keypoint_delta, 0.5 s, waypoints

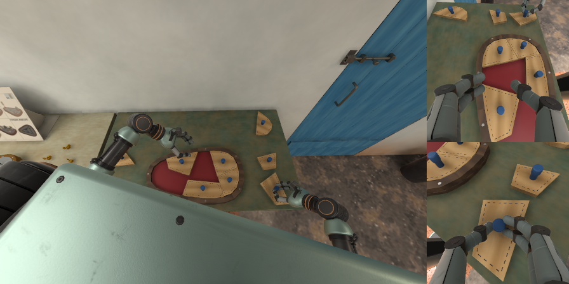R 303 739 174, -39 79 48, 78 0 62, 14, tips 0 -16 145, 12 16 146, -12 14 146. L -113 616 329, 63 78 -2, -3 0 -100, 44, tips 0 31 146, 12 -30 146, -12 -30 146. Base. Camera 776, 0 86 51, 100 0 0

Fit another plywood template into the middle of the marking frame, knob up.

R502452515531501526513501503t500514494i500488496m500491497 L500500500500500505500500496t500501500i500500500m500501500 B500500500
